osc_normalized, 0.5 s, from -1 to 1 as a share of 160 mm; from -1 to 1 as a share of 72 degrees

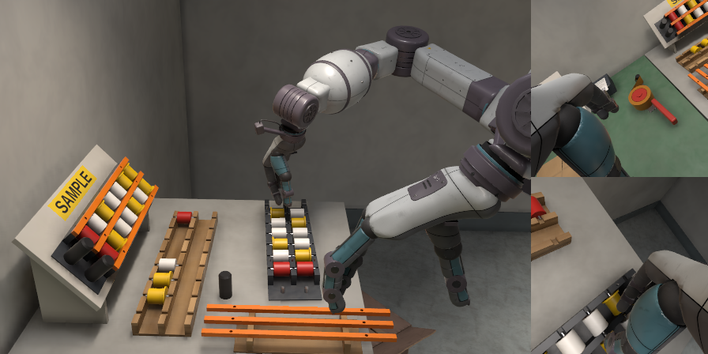R 661 -310 91, -17 33 -93, 38 -84 -37, 20, tips 22 30 154, 23 86 155, 8 54 91. L 520 398 334, 0 0 -100, -100 0 0, 119, tips 22 14 152, 30 -130 154, 6 -130 154. Base. Camera 655 929 726, 4 -91 -42, -100 -4 0

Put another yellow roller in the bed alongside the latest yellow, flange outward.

[0.377, 0.504, -0.003, -0.016, -0.015, 0.516, 0.67, -0.007, 0.005, 0.000, 0.000, 0.000, 0.000, -0.002, 0.008, 0.006, 0.000, 0.000, 0.000, 0.000, 0.000, 0.000, -1.00, 0.000, 0.000, 0.000, 0.000, 0.000, 0.000, 0.000, 0.000, 0.000, 0.000, 0.000, 0.000]
